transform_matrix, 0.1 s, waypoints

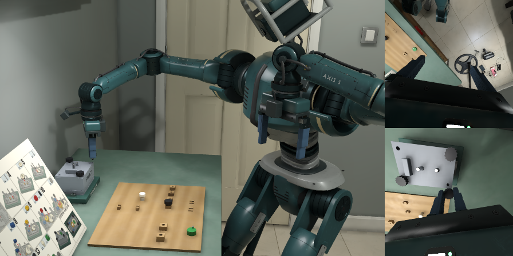R 482 -423 117, 1 1 -100, -34 -94 -1, 22. L 308 249 314, 0 0 -100, 0 100 0, 110. Base. Camera 1094 943 671, -58 -76 -30, -80 59 3
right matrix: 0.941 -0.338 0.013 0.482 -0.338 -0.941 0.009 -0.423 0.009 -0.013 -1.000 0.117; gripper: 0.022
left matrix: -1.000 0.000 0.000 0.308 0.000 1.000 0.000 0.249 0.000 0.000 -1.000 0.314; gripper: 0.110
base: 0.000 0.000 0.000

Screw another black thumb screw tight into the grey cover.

right matrix: 0.939 -0.345 0.013 0.493 -0.345 -0.939 0.005 -0.425 0.010 -0.009 -1.000 0.110; gripper: 0.000
left matrix: -1.000 0.000 0.000 0.308 0.000 1.000 0.000 0.248 0.000 0.000 -1.000 0.314
